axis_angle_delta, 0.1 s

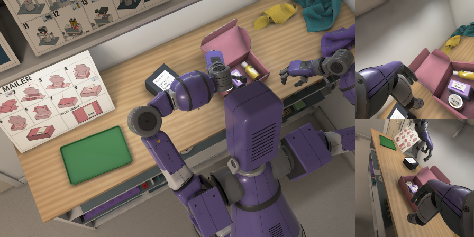R 320 -355 170, 0 0 -100, 76 65 0, 31, tips 15 24 124, 23 70 125, 6 70 125, -10 40 67. L 499 -108 202, 16 -7 -98, -91 37 -18, 48, tips 15 -15 124, 24 -78 126, 6 -79 125, -10 -40 66. Base. Camera -16 335 1367, 32 -18 -93, -46 -89 1

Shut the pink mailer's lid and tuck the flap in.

right position: 0.0 -0.1 0.0; rotation: 1.00 0.07 0.05 0.1; gripper: 3.1; thumb: 0.0 0.0 0.0; middle: 0.0 0.0 0.0; ring: 0.0 0.0 0.0
left position: 0.0 -0.1 0.0; rotation: 0.99 0.12 0.09 0.1; gripper: 4.8; thumb: 0.0 0.0 0.0; index: 0.0 0.0 0.0; middle: 0.0 0.0 0.0; ring: 0.0 0.0 0.0
base: 0.1 -2.9 0.0
